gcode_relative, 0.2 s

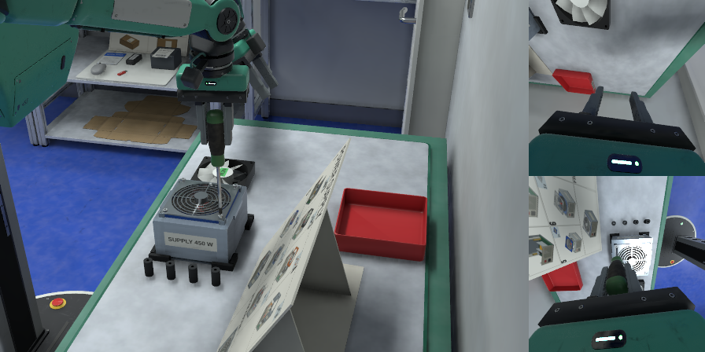R 556 -183 268, 1 0 -100, -99 -13 -1, 29. L 563 182 202, 57 -5 -82, 8 100 0, 50. Base. Camera 860 -1146 795, -19 84 -52, 98 22 0

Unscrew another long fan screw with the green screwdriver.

T1 G91 G1 X-0.6 Y0.2 Z-4.6 A0.0 B0.0 C4.9 S0.0
